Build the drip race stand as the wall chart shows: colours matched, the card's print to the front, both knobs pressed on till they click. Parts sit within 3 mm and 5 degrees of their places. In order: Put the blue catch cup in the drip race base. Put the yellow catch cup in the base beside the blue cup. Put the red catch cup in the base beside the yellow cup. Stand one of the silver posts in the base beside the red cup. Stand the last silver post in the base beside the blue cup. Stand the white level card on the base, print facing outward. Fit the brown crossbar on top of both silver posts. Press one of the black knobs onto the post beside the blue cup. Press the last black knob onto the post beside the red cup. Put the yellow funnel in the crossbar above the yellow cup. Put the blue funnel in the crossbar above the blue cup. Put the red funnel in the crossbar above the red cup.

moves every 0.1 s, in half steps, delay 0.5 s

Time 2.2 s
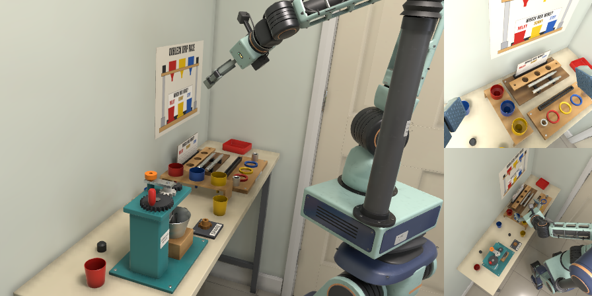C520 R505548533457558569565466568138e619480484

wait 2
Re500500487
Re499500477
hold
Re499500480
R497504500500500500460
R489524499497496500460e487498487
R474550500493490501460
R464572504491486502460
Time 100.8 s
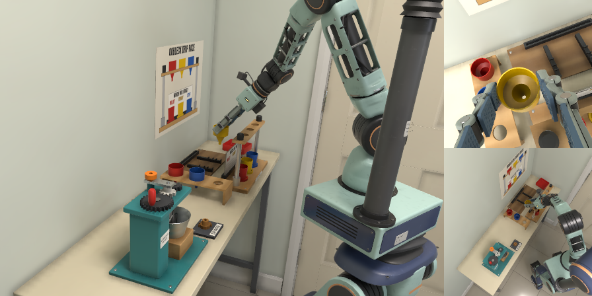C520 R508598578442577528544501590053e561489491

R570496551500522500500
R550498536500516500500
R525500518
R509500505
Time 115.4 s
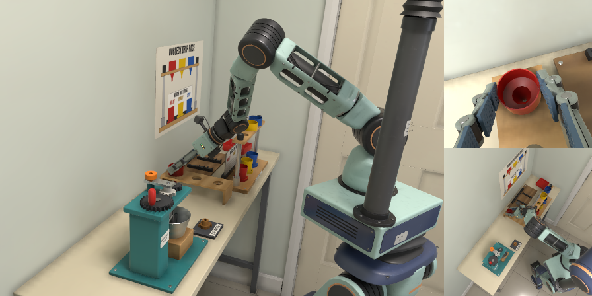C520 R470636565433570523532500595053e526522490

R533436512500502500500
R549434519500504500500
R563436523500506500500e550450501
R574438527500506500500e554450503
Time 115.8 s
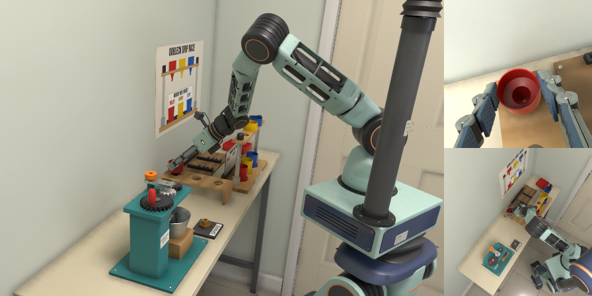C520 R470629565433570523532500595053e530515490

R576442526499506498500e559452506
R577442530499506498500e562454506
R578442529500506500500
R581442529500506500500
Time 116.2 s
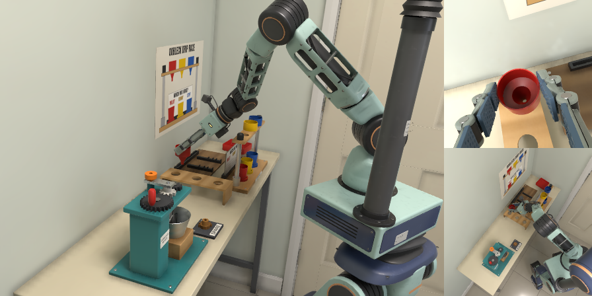C520 R479615569433570525535500594053e541503489

R582446531500508500500
R586452533499508498500
R586464533499508498500e548480505
R586476533500508500500e533488509
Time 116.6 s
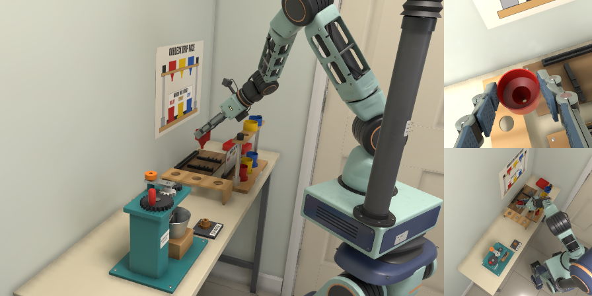C520 R494603574435571527538500592053e551495490

R574498527500506500500
R552516519500504500500
R524516511
hold
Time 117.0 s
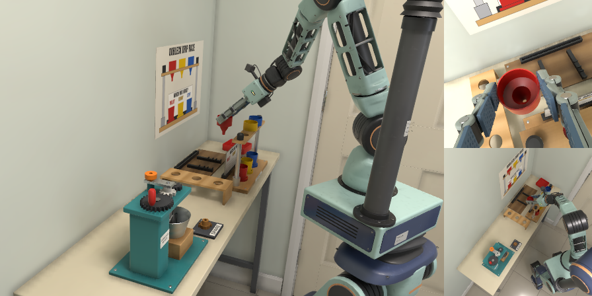C520 R512591581436571531543500590053e567487491

R500500500
hold
R500502500
R501512502
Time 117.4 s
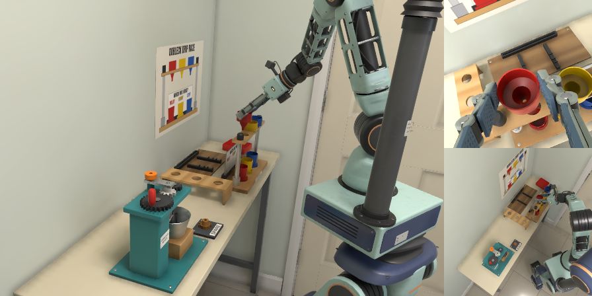C520 R528590586438571534547500588053e570485495

R500526503499500498500
R500540503
R501548502
R503540500
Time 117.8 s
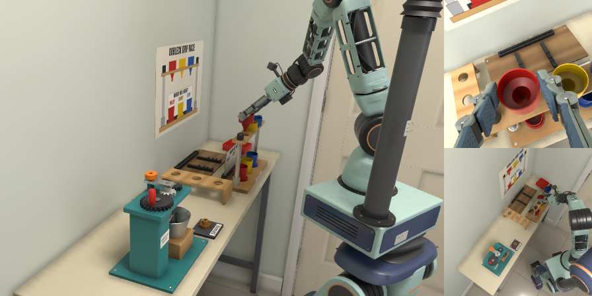C520 R529591587438571534548500588053e570486495

R500526500
R499514498
R500508500
hold
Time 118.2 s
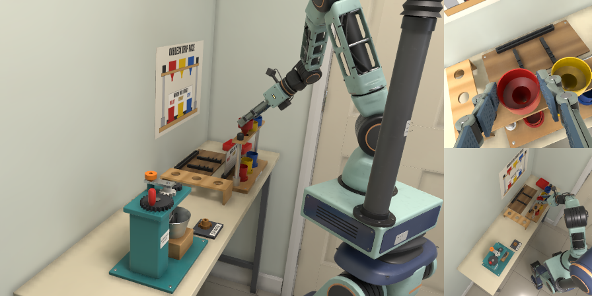C520 R529597587438571533548500588053e565488498

hold
hold
R500500500500500500507
hold
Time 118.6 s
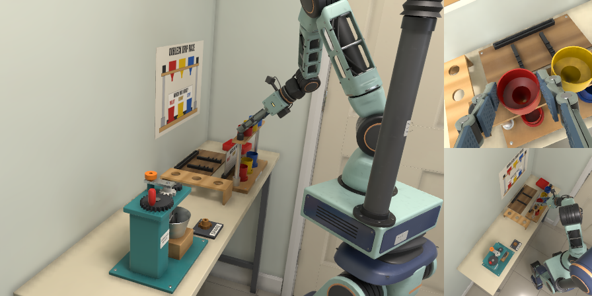C520 R529603587438571533548500588053e560492502

hold
hold
hold
hold
R506476498e517488483
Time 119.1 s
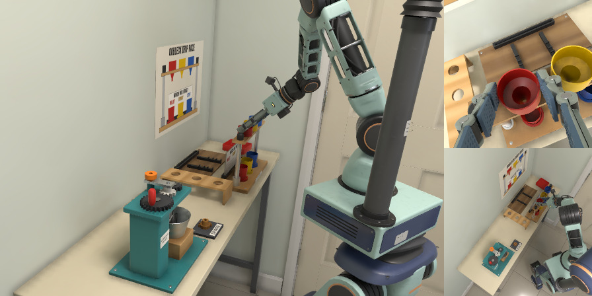C520 R529603587438571533548500588054e560492502

R513452497e540472470
R536444499e557468474
R559448506e560470485
R579456511e555478494
R584464514e541486503
